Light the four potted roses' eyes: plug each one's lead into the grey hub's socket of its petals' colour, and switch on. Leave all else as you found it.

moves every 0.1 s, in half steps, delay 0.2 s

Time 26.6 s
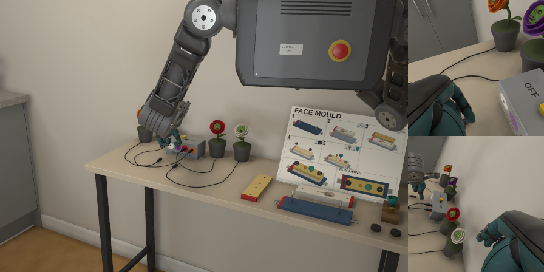C519 R570568586500600499451500587096t515488623i521606624m504606625r487607622e645576532 L465647633528593524591483462011t518472607i517435608m507457574r490460566e466581524

L452532476508498515500
L459538480
L471538485
L481524491
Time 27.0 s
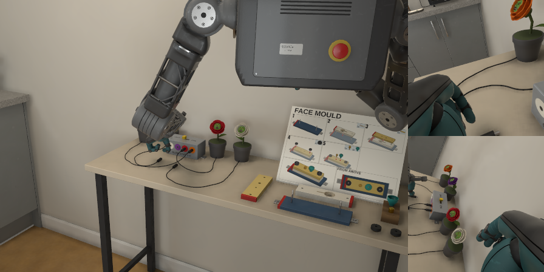C519 R570568586500600499451500587096t515488623i521606624m504606625r487607622e645575532 L453652628513594531593499463011t518472607i517435608m507457574r490460566e463581516

hold
L500502500
hold
hold
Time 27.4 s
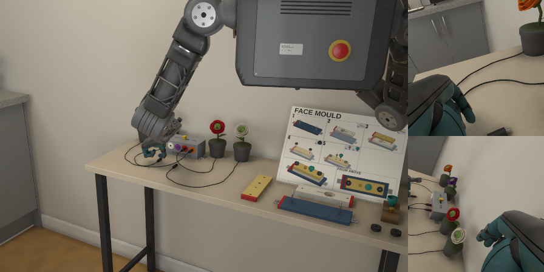C519 R570568586500600499451500587096t515488623i521606624m504606625r487607622e645575532 L450657626513594531593499463011t518472607i517435608m507457574r490460566e462580516

L503506511
L508516524
L510524528
L508528521
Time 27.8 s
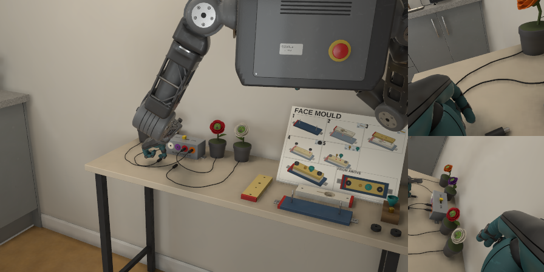C519 R570568586500600499451500587096t515488623i521606624m504606625r487607622e645575532 L450658628513594531593499463011t518472607i517435608m507457574r490460566e463581517

L505528510
L503526503
L500518500
hold
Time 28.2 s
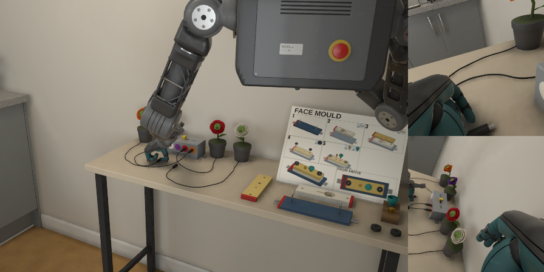C519 R570568586500600500451500587096t515488623i521606624m504606625r487607622e645575532 L452664631513594531593499463011t518472607i517435608m507457574r490460566e467582523

Lt500498501i500502501
Lt499495501i500504501
hold
Li500505500
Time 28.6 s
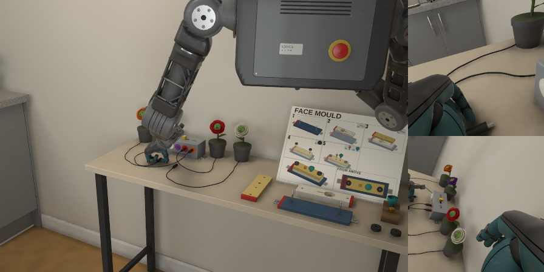C519 R570568586500600500451500587096t515488623i521606624m504606625r487607622e645575532 L452664632513594532593499463008t518470606i518437608m507457574r490460566e468582524

L501508496t500498500i501505500
Lt500498500
Lt500501500i500501500
Lt500492495i501508495m500500498r500500498
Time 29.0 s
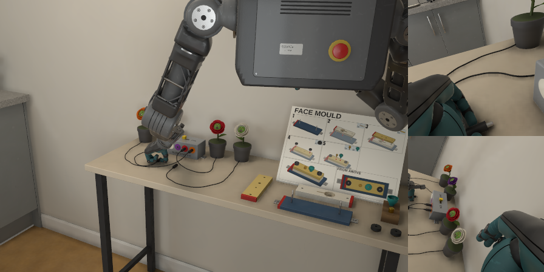C519 R570568586500600500451500587096t515488623i521606624m504606625r487607622e645575532 L452664632513594532593499463003t518467606i519442607m507457574r490460566e468582524

Lt501484491i503515490m500500497r500500497
L500492497t502482490i504515490m500500497r500500497
L500470497t501484492i503516492m500500497r500500497
L500446500500502500500t501486493i503514493m500500497r500500497e472492480
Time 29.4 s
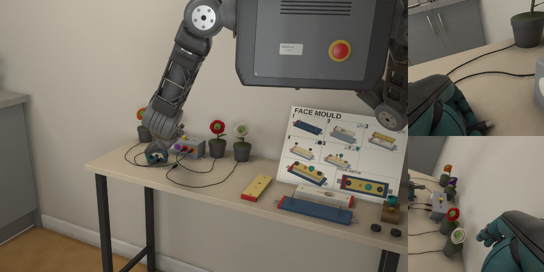C519 R570568586500600499451500587096t515488623i521606624m504606625r487607622e645575532 L452665631513594531593499463000t518465604i519444606m507456572r490459563e468582524

L501432501498502496500t501491496i502510495m500500497r500500497
L510442506494504486500t500495498i501505497m500500497r500500497
L520464507487506475500t500496498i501504498m500500497r500499497
L525484511486508471500t500497499i500503499m500500497r500499497
